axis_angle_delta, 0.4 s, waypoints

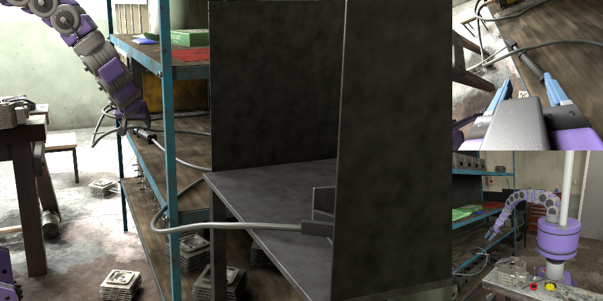R 681 -32 80, 35 70 -62, 90 -44 1, 68. Base. Camera 236 -1640 470, 42 86 -28, 90 -44 -1

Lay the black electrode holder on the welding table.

position: 4.3 4.9 -2.7; rotation: 0.90 -0.45 0.00 0.5; gripper: 7.1
base: 0.0 0.0 0.0
